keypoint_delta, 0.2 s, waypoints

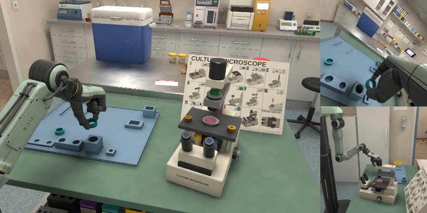R -215 418 719, 8 99 14, 33 -16 93, 17, tips 20 30 149, 20 79 150, 8 54 76, -13 51 68. Camera 561, 1 45 89, 100 -3 0

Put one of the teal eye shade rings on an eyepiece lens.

R546488473507497519501501489t501510498i501491497m500500500r500500500
